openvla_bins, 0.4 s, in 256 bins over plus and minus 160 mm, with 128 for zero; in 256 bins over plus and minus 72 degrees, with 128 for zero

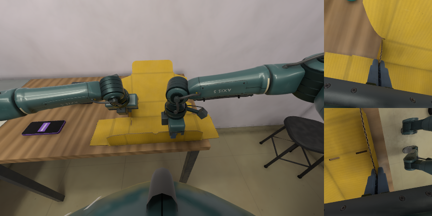R 42 102 504, 0 72 69, 7 69 -72, 3. L -149 7 577, -2 30 95, 100 -4 4, 2. Base. Head 0 44. Camera 478, 0 -72 -69

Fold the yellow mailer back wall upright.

128 128 128 128 128 128 1 130 153 122 128 128 128 7 128 128 128 128 128
